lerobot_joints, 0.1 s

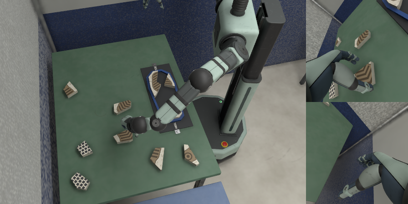R joints 156 44 44 127 58 -2 -15, 460 -217 212, -1 0 -100, 100 0 -1, 81, tips 13 -10 103, 18 89 104, 3 90 105, -11 90 102. L joints 126 49 -12 60 -36 -51 -66, 515 492 71, -1 0 -100, -68 73 1, 67, tips 12 1 105, 20 -79 105, 6 -79 105, -8 -34 55. Torso joints 712. Base. Camera 378 1122 1178, 4 -58 -81, -100 -7 0
{"right_j1.pos": 155.6, "right_j2.pos": 44.2, "right_j3.pos": 43.9, "right_j4.pos": 127.2, "right_j5.pos": 58.2, "right_j6.pos": -2.0, "right_j7.pos": -14.8, "right_grip.pos": 100, "right_thumb_x.pos": 12.5, "right_thumb_y.pos": -10.4, "right_thumb_z.pos": 103.3, "right_index_x.pos": 17.8, "right_index_y.pos": 89.0, "right_index_z.pos": 104.3, "right_middle_x.pos": 3.3, "right_middle_y.pos": 89.6, "right_middle_z.pos": 105.3, "right_ring_x.pos": -10.5, "right_ring_y.pos": 89.9, "right_ring_z.pos": 102.2, "left_j1.pos": 125.7, "left_j2.pos": 49.4, "left_j3.pos": -12.4, "left_j4.pos": 60.3, "left_j5.pos": -35.8, "left_j6.pos": -51.1, "left_j7.pos": -66.4, "left_grip.pos": 84, "left_thumb_x.pos": 12.4, "left_thumb_y.pos": 0.8, "left_thumb_z.pos": 104.6, "left_index_x.pos": 20.2, "left_index_y.pos": -79.1, "left_index_z.pos": 105.3, "left_middle_x.pos": 5.6, "left_middle_y.pos": -79.3, "left_middle_z.pos": 105.3, "left_ring_x.pos": -8.2, "left_ring_y.pos": -33.9, "left_ring_z.pos": 55.1, "t1.pos": 711.6, "forward.pos": 0.0, "left.pos": 0.0, "turn_left.pos": 0.0}

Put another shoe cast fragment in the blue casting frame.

{"right_j1.pos": 155.7, "right_j2.pos": 44.3, "right_j3.pos": 43.9, "right_j4.pos": 127.3, "right_j5.pos": 58.2, "right_j6.pos": -2.0, "right_j7.pos": -14.8, "right_grip.pos": 100, "right_thumb_x.pos": 12.5, "right_thumb_y.pos": -10.3, "right_thumb_z.pos": 103.3, "right_index_x.pos": 17.8, "right_index_y.pos": 89.0, "right_index_z.pos": 104.3, "right_middle_x.pos": 3.3, "right_middle_y.pos": 89.6, "right_middle_z.pos": 105.3, "right_ring_x.pos": -10.6, "right_ring_y.pos": 89.9, "right_ring_z.pos": 102.2, "left_j1.pos": 120.4, "left_j2.pos": 50.3, "left_j3.pos": -6.3, "left_j4.pos": 52.9, "left_j5.pos": -34.3, "left_j6.pos": -53.5, "left_j7.pos": -64.5, "left_grip.pos": 84, "left_thumb_x.pos": 12.8, "left_thumb_y.pos": 1.0, "left_thumb_z.pos": 104.6, "left_index_x.pos": 20.2, "left_index_y.pos": -79.3, "left_index_z.pos": 105.3, "left_middle_x.pos": 5.6, "left_middle_y.pos": -78.8, "left_middle_z.pos": 105.3, "left_ring_x.pos": -8.0, "left_ring_y.pos": -33.6, "left_ring_z.pos": 54.4, "t1.pos": 711.7, "forward.pos": 0.0, "left.pos": 0.0, "turn_left.pos": 0.0}
